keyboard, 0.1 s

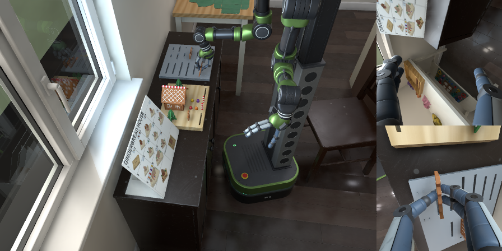R 13 1269 1552, -30 96 2, -94 -30 16, 2, tips 0 -10 144, 12 9 146, -12 9 146. L 246 1070 825, -65 73 -21, 74 67 4, 126, tips 0 75 145, 12 -74 147, -12 -74 147. Base. Camera 2161, -4 76 65, 100 5 0

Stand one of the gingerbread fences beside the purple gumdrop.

R> d3 r1 s24 k1 l1 x2
